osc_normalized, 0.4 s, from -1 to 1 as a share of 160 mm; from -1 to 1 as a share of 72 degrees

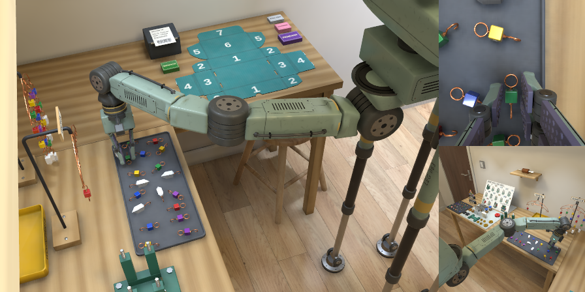R 826 -266 31, 1 20 -98, 100 -3 0, 19. Base. Camera 813 715 983, -19 -68 -71, -95 30 -4

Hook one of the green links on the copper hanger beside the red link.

[0.002, -0.002, -0.019, 0.000, 0.000, 0.000, 0.68, 0.000, 0.000, 0.000]
